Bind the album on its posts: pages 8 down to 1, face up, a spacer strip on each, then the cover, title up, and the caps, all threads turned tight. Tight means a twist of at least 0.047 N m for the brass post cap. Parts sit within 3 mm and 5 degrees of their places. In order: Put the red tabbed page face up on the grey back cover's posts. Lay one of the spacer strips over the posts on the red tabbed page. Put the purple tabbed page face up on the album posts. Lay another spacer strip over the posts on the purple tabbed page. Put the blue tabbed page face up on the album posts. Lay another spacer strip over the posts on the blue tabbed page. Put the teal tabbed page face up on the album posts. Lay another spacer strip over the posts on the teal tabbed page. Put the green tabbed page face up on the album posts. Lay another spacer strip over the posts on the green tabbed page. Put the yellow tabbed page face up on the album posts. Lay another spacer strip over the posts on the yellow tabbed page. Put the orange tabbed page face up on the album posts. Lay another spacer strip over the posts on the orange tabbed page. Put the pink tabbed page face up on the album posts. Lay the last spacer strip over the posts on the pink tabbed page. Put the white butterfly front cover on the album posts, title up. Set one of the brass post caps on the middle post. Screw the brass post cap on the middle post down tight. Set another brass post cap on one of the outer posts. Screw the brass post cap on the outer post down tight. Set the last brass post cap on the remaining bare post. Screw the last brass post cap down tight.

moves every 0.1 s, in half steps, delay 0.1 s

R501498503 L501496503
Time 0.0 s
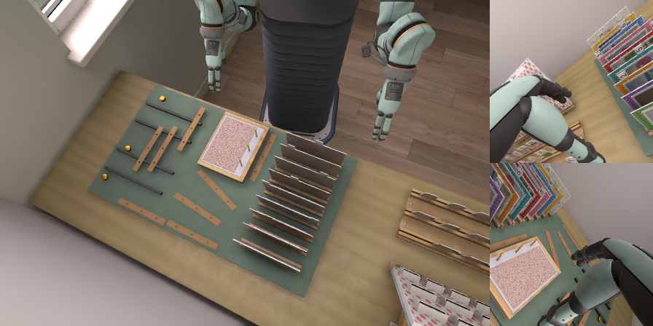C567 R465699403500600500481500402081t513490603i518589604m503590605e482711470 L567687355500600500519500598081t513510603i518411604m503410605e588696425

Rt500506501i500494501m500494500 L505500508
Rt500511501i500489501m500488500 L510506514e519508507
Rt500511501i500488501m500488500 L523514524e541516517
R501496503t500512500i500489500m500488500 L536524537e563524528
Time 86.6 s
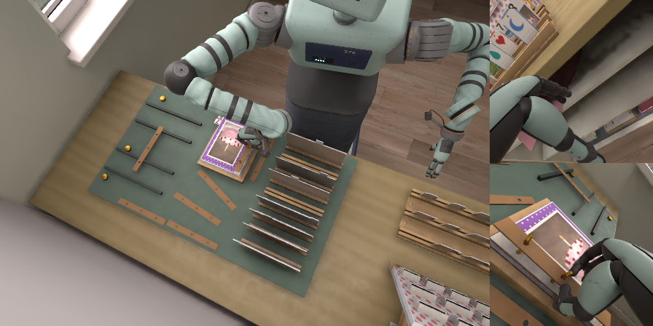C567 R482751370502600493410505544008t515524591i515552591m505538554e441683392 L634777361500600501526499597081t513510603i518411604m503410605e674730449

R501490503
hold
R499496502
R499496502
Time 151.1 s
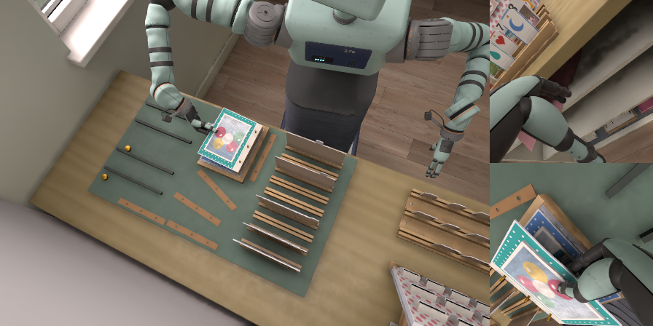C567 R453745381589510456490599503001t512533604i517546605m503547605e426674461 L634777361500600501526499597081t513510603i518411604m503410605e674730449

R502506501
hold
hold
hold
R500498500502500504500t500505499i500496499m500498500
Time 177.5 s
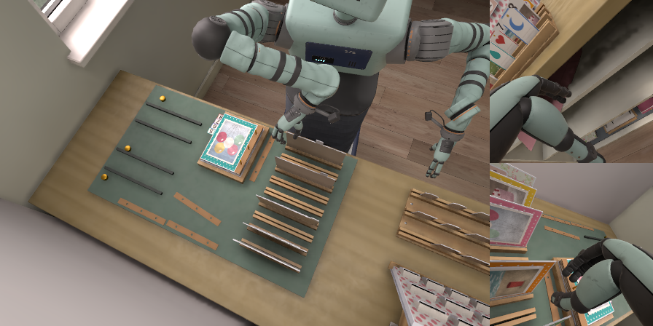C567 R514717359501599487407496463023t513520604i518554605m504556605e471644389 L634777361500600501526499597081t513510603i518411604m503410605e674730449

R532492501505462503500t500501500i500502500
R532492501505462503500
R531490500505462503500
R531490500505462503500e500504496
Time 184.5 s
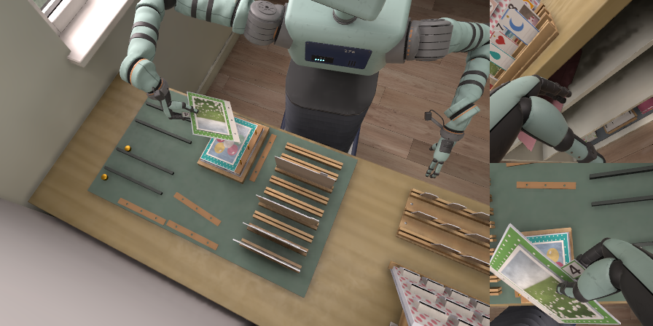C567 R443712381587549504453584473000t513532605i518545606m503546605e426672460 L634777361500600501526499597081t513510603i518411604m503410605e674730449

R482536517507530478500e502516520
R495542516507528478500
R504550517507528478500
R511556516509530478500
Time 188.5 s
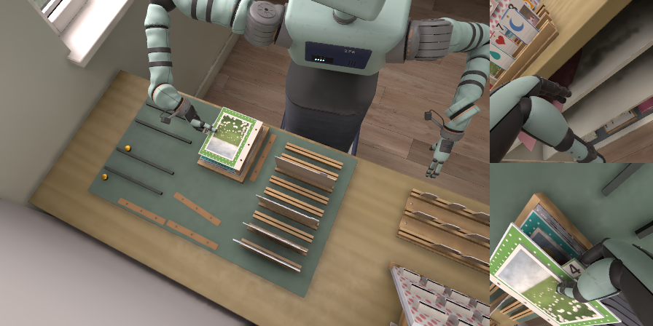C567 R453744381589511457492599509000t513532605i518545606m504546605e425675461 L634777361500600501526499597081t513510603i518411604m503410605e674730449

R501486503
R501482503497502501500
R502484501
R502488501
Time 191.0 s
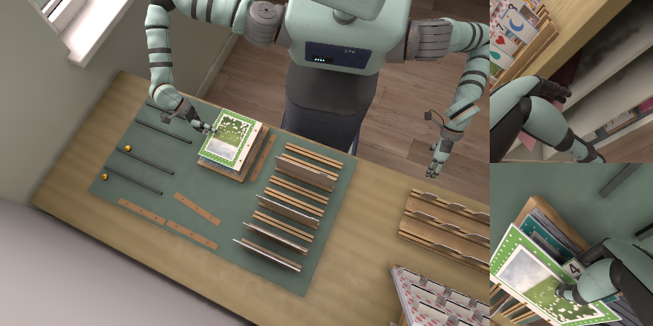C567 R453745382589511455492599509007t512529605i518548606m504549605e425675461 L634777361500600501526499597081t513510603i518411604m503410605e674730449

hold
R501498503
R501498503
hold
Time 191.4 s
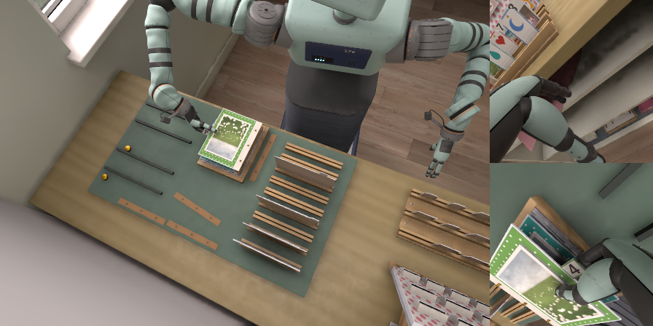C567 R452745382589511455492599509007t512529605i518548606m504549605e425675461 L634777361500600501526499597081t513510603i518411604m503410605e674730449

hold
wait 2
R502496501
R501496498
hold
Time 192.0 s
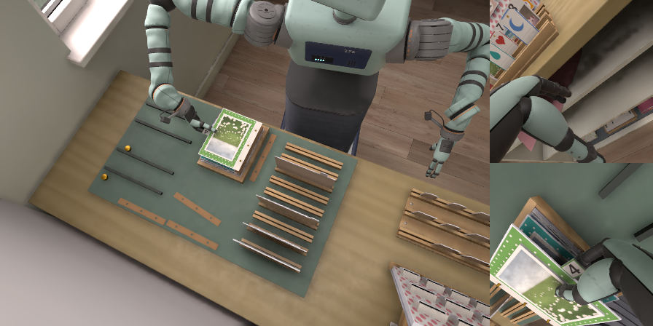C567 R452745382589511455492599509007t512529605i518548606m504549605e425675461 L634777361500600501526499597081t513510603i518411604m503410605e674730449

hold
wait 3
R502498504
R501498506
hold
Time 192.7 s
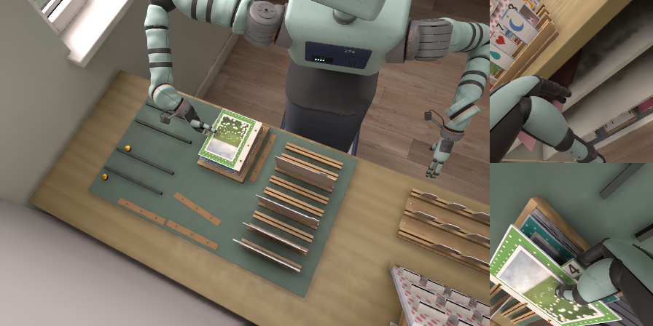C567 R452745381589511455492599509007t512529605i518548606m504549605e425675461 L634777361500600501526499597081t513510603i518411604m503410605e674730449

R501496503
hold
hold
hold
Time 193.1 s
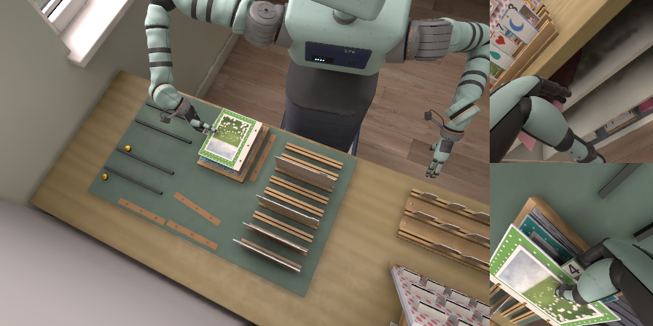C567 R452745382589511455492599509007t512529605i518548606m504549605e425675461 L634777361500600501526499597081t513510603i518411604m503410605e674730449

hold
R502496501
R502494501
R502494501
R503494502
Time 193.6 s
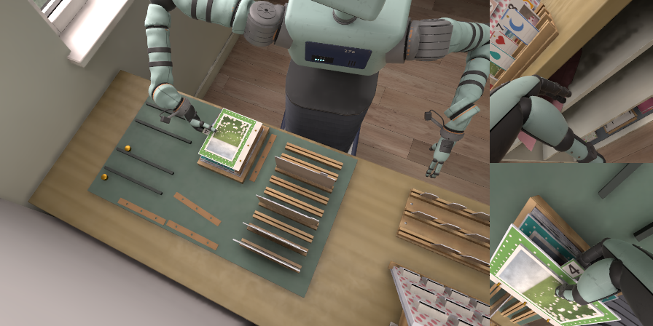C567 R452745382589511455492599509007t512529605i518548606m504549605e426675461 L634777361500600501526499597081t513510603i518411604m503410605e674730449

hold
R502496501
Ri500501500m500499500
Rt500501499i500501499
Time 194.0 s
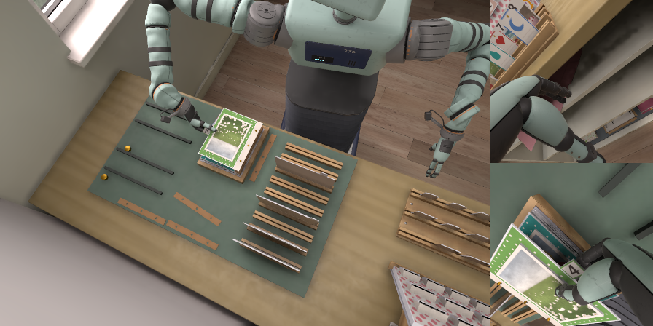C567 R453744382589511455492599509007t512529605i518548606m504549605e426675462 L634777361500600501526499597081t513510603i518411604m503410605e674730449

hold
Rm500501500
Rm500501500
hold
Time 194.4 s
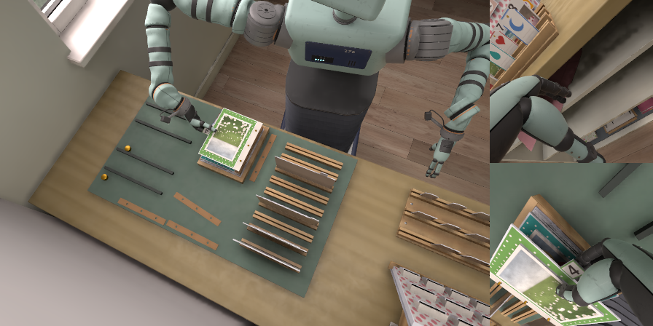C567 R453744382589511455492599509007t512530604i518549605m504549605e426675462 L634777361500600501526499597081t513510603i518411604m503410605e674730449

hold
R499498502
hold
R501500503
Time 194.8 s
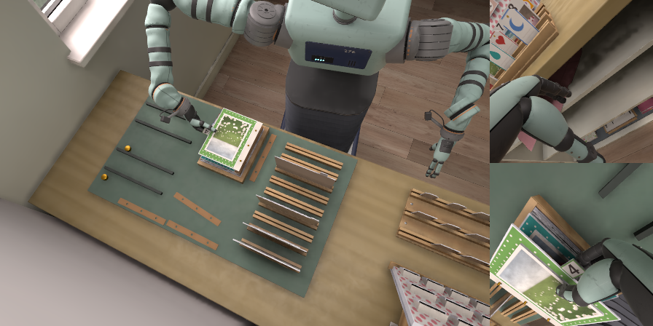C567 R452745382589511455492599509007t512530604i518549605m504550605e426675462 L634777361500600501526499597081t513510603i518411604m503410605e674730449

R501500503
hold
hold
hold
Rt500504500i500496500m500495500
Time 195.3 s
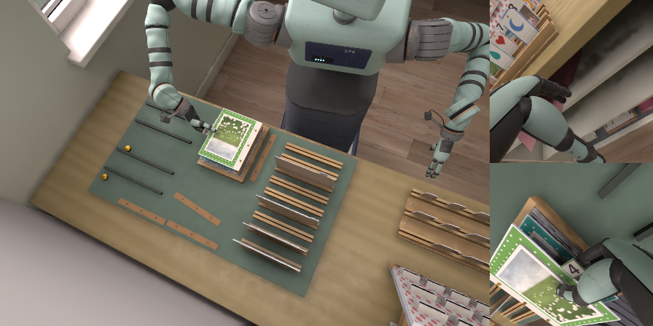C567 R452745382589511455492599509007t512530604i518549605m504549605e426675461 L634777361500600501526499597081t513510603i518411604m503410605e674730449

hold
Ri500495500m500495500
Rt501500500i500498500m500499500
Rt501505499i499497499m500499499
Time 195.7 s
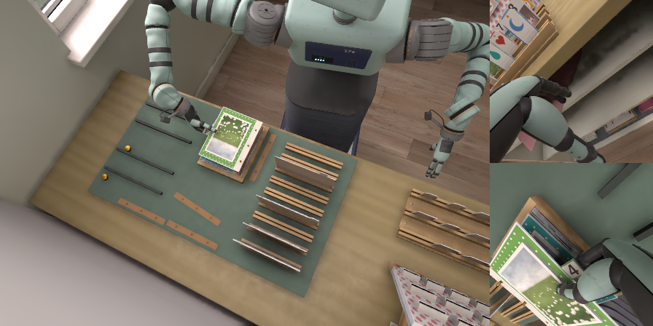C567 R452745382589511455492599509002t512531605i518546606m503546606e426675461 L634777361500600501526499597081t513510603i518411604m503410605e674730449

Rt501510496i499495497m500498498
Rt501513495i499494497m500497498
Rt501511496m500496498
Ri500492497m500495498
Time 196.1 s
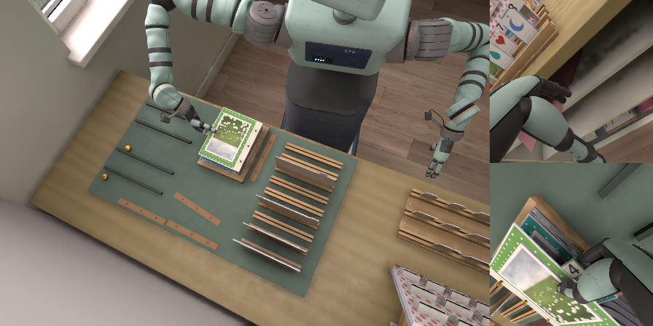C567 R452745382589511455492599509001t513533604i517546605m503546605e426675461 L634777361500600501526499597081t513510603i518411604m503410605e674730449

hold
R499498502
hold
hold
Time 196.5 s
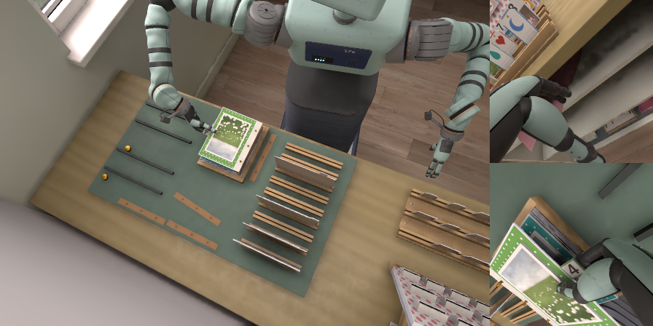C567 R452745382589511455492599508000t513533604i518546605m503546605e425675461 L634777361500600501526499597081t513510603i518411604m503410605e674730449

hold
R500496500
hold
hold
hold
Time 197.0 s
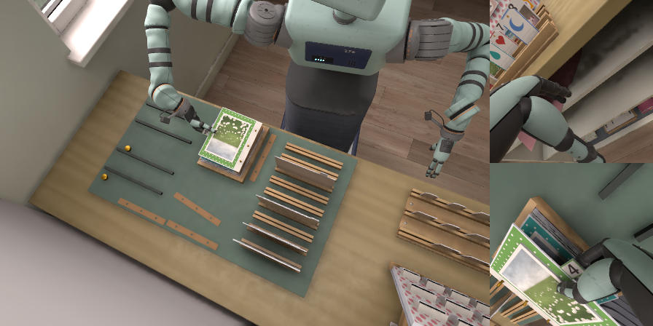C567 R452745382589511455492599509000t513533604i518546605m503546605e425675461 L634777361500600501526499597081t513510603i518411604m503410605e674730449

hold
R502498501t500511496
hold
hold
R502496501
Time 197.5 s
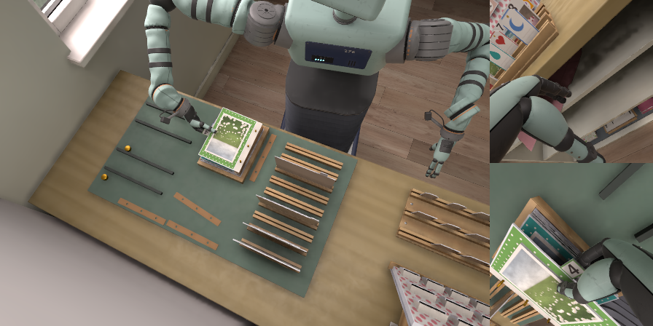C567 R452745381589511455492599509000t513533604i518546605m503546605e425675461 L634777361500600501526499597081t513510603i518411604m503410605e674730449

hold
hold
Rt500508497i499495498m501497498
Rt500503499i500498499m500499499
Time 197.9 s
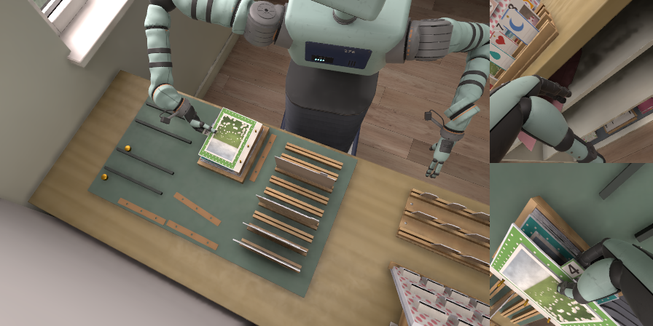C567 R452745381589511455492599509000t513533604i518546605m503546605e425675461 L634777361500600501526499597081t513510603i518411604m503410605e674730449

Rt500499500i500501500m500501500
Rt500499500i500501500
Rt500499500i500502500m500502500
hold
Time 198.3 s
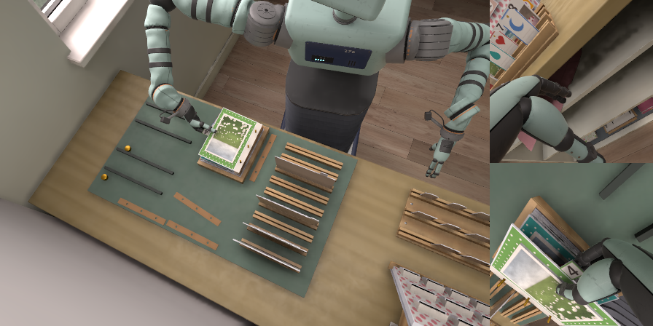C567 R452745381589511455492599509004t513531604i518547605m503547605e425675461 L634777361500600501526499597081t513510603i518411604m503410605e674730449

hold
hold
hold
hold
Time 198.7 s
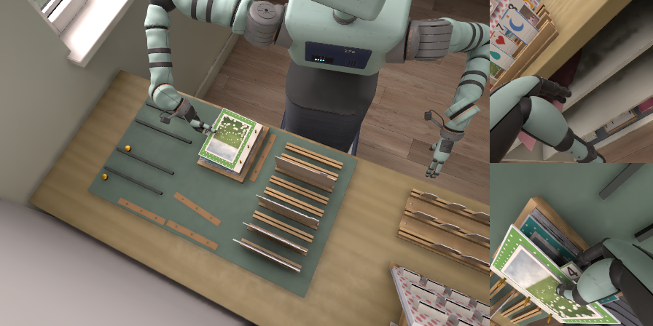C567 R452745381589511455492599509005t513531604i518548605m503548605e425675461 L634777361500600501526499597081t513510603i518411604m503410605e674730449

R502498501501500503500t500498500i500502500m500502500
R502496501502500508500t500495500i500505500m500506500
R502496501505498515500t500495500i500505500
R502496501509498520500t500496500
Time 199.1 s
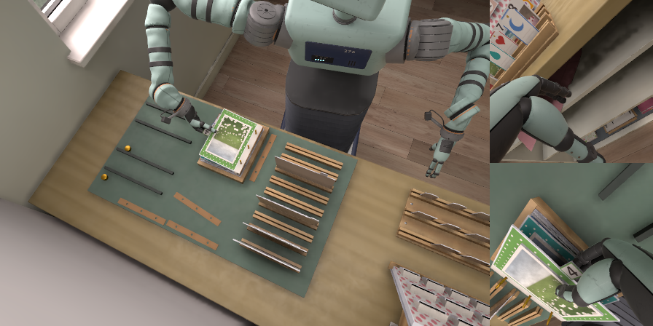C567 R452745381588515455488599510011t512528604i518551605m503552605e426675461 L634777361500600501526499597081t513510603i518411604m503410605e674730449

R504496500510498525500
R504496500511496531500i499501500
R504496500514496535500
R503496499515498536500
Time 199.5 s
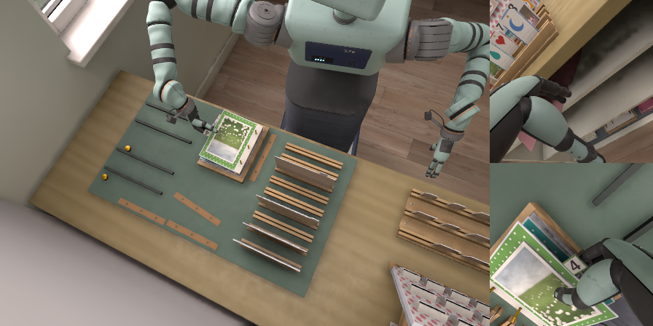C567 R453746381584537460468593517016t512525604i518554605m503554605e426674462 L634777361500600501526499597081t513510603i518411604m503410605e674730449

R502498501515498536500
R501500503515498536500
R496500502515498536500
R491500504515500536500
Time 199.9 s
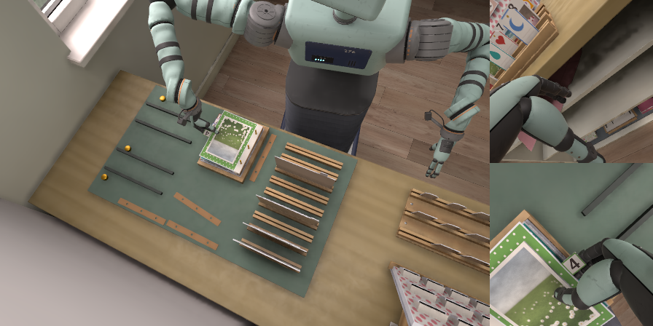C567 R452747382571562467444578527016t512525604i517554605m503554605e426673459 L634777361500600501526499597081t513510603i518411604m503410605e674730449

R485498509515500536500
R481496512518500535500
R477490514516500534500
R474486515515500533500
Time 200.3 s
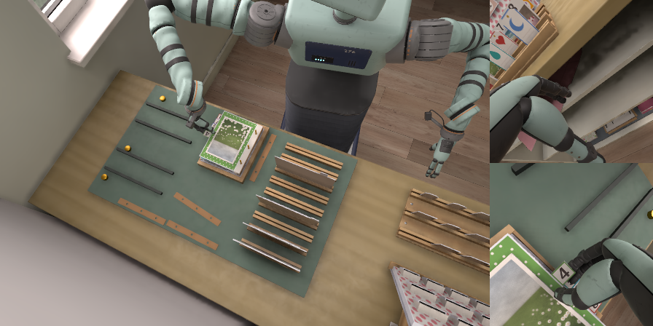C567 R448747384551583476425556535016t512525604i517554605m503554605e425672454 L634777361500600501526499597081t513510603i518411604m503410605e674730449

R474482515513500527500
R481482512512500522500
R487486509508500517500
R491490506505500510500
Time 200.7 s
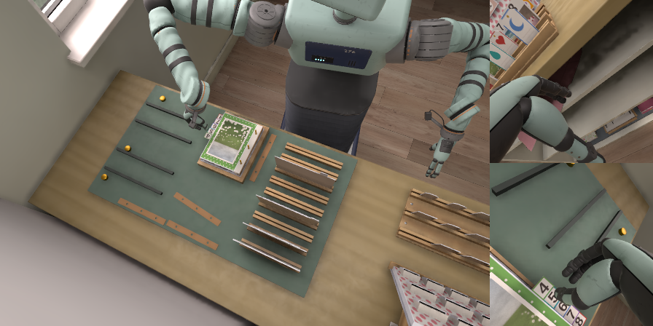C567 R442745386534593484416537540016t512525604i517554605m503554605e424672451 L634777361500600501526499597081t513510603i518411604m503410605e674730449

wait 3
Rt500498501i500502501m500499500
Rt500491502i500510502m501493495
Rt500479502i498523502m501484481
Rt500471499i496529498m502483467
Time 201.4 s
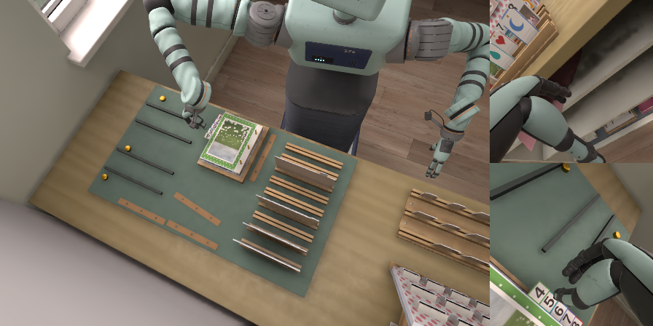C567 R441744387531594485415534540020t512522605i517557606m503552604e424672450 L634777361500600501526499597081t513510603i518411604m503410605e674730449

Rt501473497i496524496m501491465
Ri498514497m501499479
Ri498506498m501500490
Rt500497499i499502500m500500496
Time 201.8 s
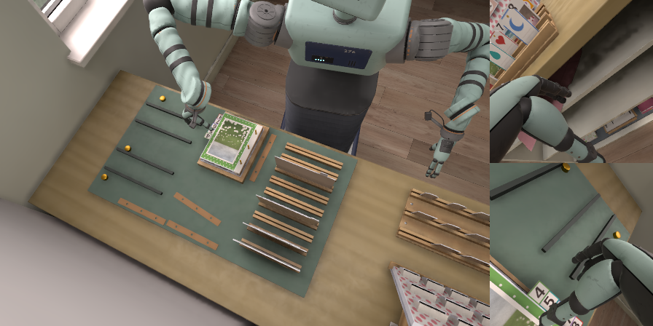C567 R441744387531594485415534540057t513493604i514587604m505537566e424672450 L634777361500600501526499597081t513510603i518411604m503410605e674730449

hold
hold
hold
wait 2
R499498490499496502500t500509500i500490499
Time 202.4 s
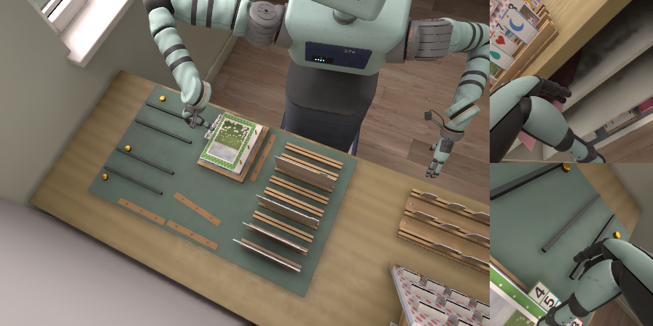C567 R441744387531594485415534540061t513490603i513589604m505537562e424672450 L634777361500600501526499597081t513510603i518411604m503410605e674730449

R498498477501490503500t500513497i500484492
R497502456500482504500t500515490i500484488
R496504436498476506500t499513487i500489488
R495504419499470509500t500510490i501490494
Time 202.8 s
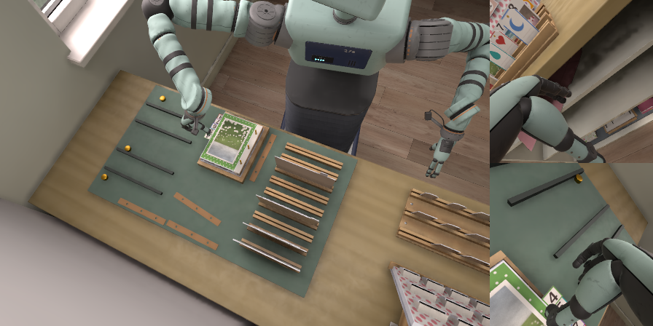C567 R440745379530595488411532532036t513505598i513571595m505537562e424672445 L634777361500600501526499597081t513510603i518411604m503410605e674730449

R495506407498464511500t500510495i501490498
R494508401498462511500t501509498i501495500e513504411
R494508401498462511500t501505499i501496500
R494506401497462512500i500498500
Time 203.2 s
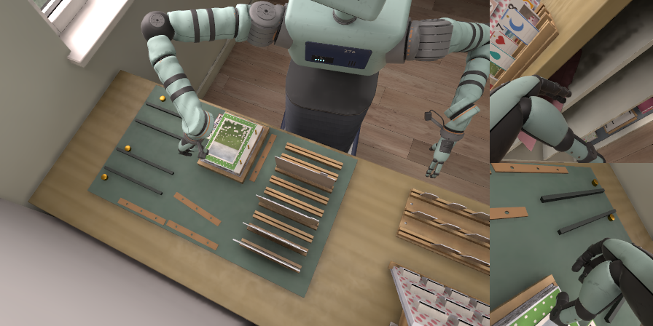C567 R439747359526597496404526507020t513516591i514561592m505537562e425673427 L634777361500600501526499597081t513510603i518411604m503410605e674730449

R495506402497462512500
R494506411498464511500t500501500
R495506421498464511500t499499500i500498500
R496502439496462510500t500502500i501496499m500500498
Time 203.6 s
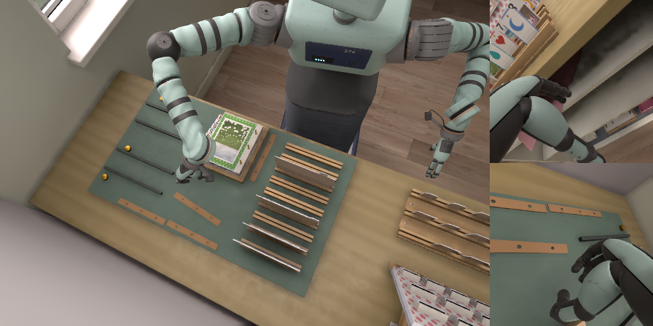C567 R437749338518598502404518479018t514518590i514559591m505537562e430675411 L634777361500600501526499597081t513510603i518411604m503410605e674730449

R497500456496462510500t500501500i500501500m500499500
R498500470497462512500i500502500m500500501
R499500478497462512500m500500501
R500498481498462511500
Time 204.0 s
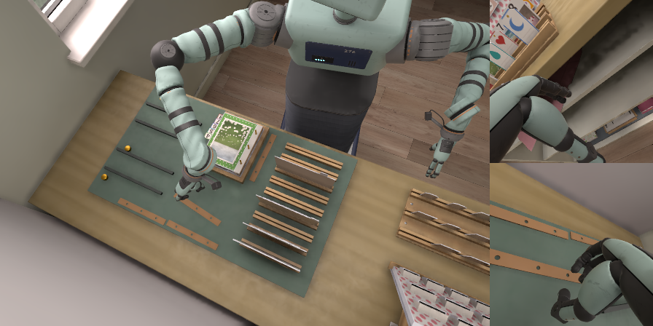C567 R437750329509599505413510452016t514519590i514559591m505536562e433677405 L634777361500600501526499597081t513510603i518411604m503410605e674730449

R499498483499462509500
R499500483499464509500
R501500484498464511500
R501498484499468509500
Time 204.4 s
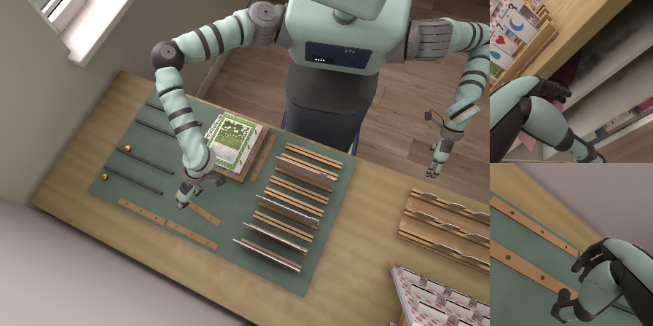C567 R436751324500600506429504429017t514519590i514560591m505537562e432678405 L634777361500600501526499597081t513510603i518411604m503410605e674730449

R500498488498472506500
R500498493500480504500
R500496496500488504500
hold
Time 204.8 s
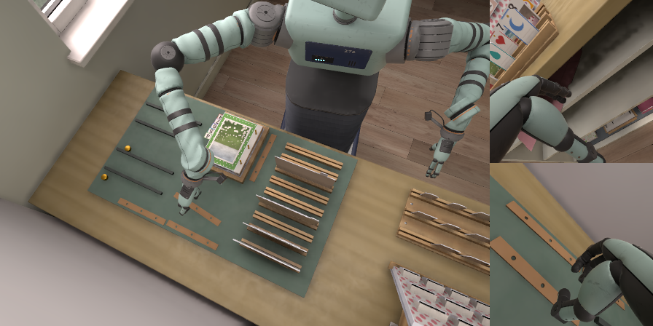C567 R436751322494600506444501417017t514519590i514560591m505537562e432679406 L634777361500600501526499597081t513510603i518411604m503410605e674730449

hold
hold
R499504502
R498514503
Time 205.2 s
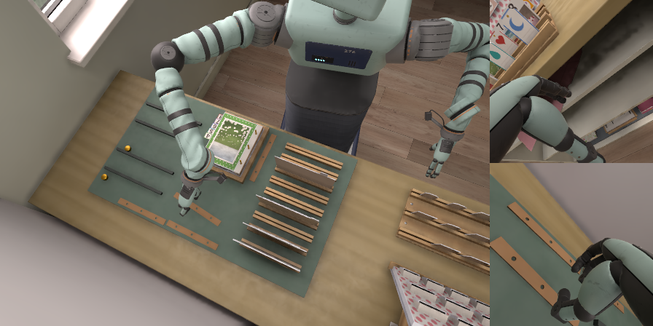C567 R436751321493600505444500417017t514519590i514560591m505537562e432679406 L634777361500600501526499597081t513510603i518411604m503410605e674730449

R498528503
R498538503
R499540502
R499538502
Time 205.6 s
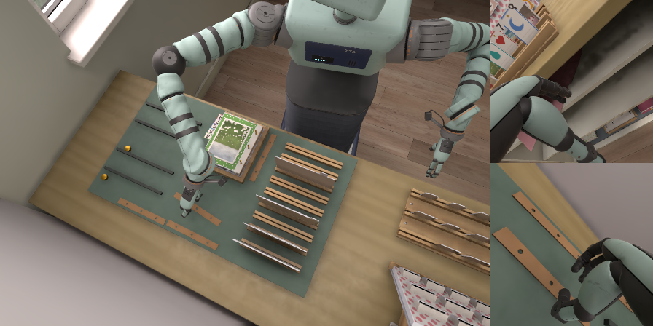C567 R436758322493600505444501417017t514519590i514560591m505537562e432682404 L634777361500600501526499597081t513510603i518411604m503410605e674730449

R501530503
R501520503
R499510502
R499504502
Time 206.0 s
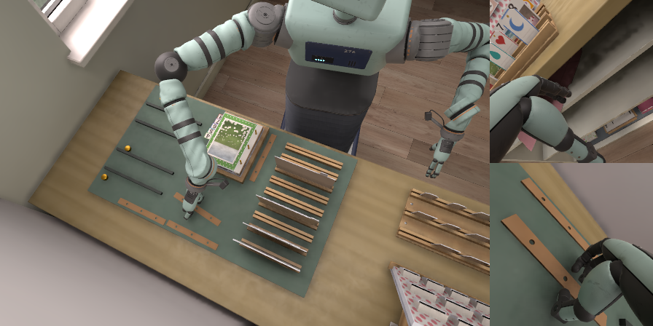C567 R436765322493600505444500417017t514519590i514560591m505537562e433686403 L634777361500600501526499597081t513510603i518411604m503410605e674730449

R501500503
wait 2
R499500502i499500501
R499502502
hold
R501502503500500500500i499501502
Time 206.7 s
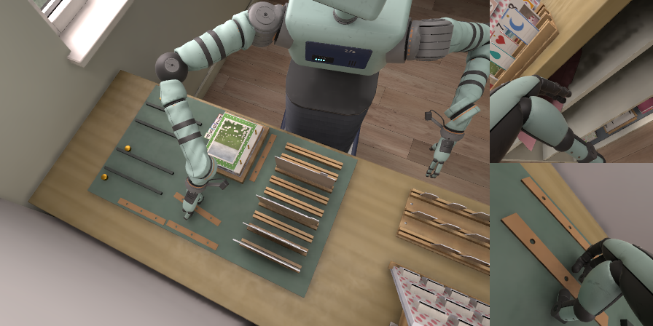C567 R436765321493600505444500417016t514519590i514559591m505537562e433686403 L634777361500600501526499597081t513510603i518411604m503410605e674730449

hold
hold
Rt501505500i501496501
hold
R500502504
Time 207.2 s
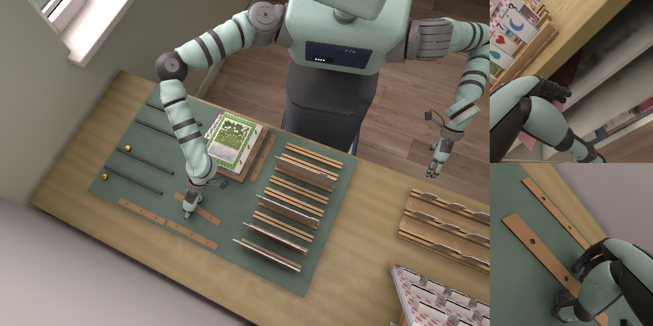C567 R436765321493600504444499417016t514520590i514559591m505537562e433686403 L634777361500600501526499597081t513510603i518411604m503410605e674730449

Ri500495500
Rt500502500
hold
Rt500498500i501496501
